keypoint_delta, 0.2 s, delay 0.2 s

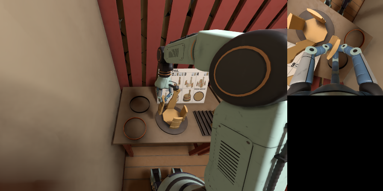R 111 452 359, 2 95 -31, -100 2 0, 8, tips 0 -17 147, 8 6 145, -8 6 145. Base. Camera 700, 0 76 65, 100 0 0

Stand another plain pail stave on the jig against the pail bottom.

R508575500492501502507500501t500515492i499491498m501490497 B500500500
